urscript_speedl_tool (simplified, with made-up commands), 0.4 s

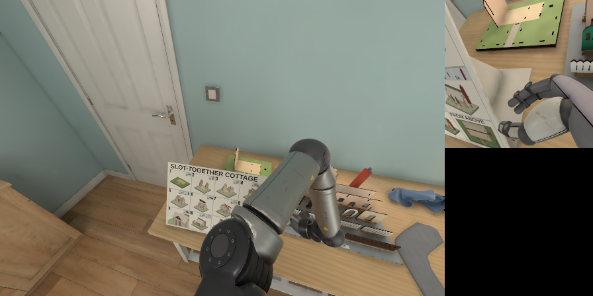R 190 615 263, -91 40 -5, 17 49 86, 20, tips 13 23 105, 20 55 105, 6 56 105, -9 34 55. Base. Head -75 40. Camera 713, 0 64 77, 100 0 0

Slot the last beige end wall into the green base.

speedl(in_tool([0.087, 0.071, -0.148, -0.21, -0.51, -0.06]), a=5)
rq_move(197)
set_thumb([-0.003, 0.003, 0.000])
set_index([0.000, -0.002, 0.000])
set_middle([0.000, 0.000, 0.000])
set_ring([0.000, 0.000, 0.000])
set_base([0.000, 0.000, 0.000])
set_head([0.00, 0.00])
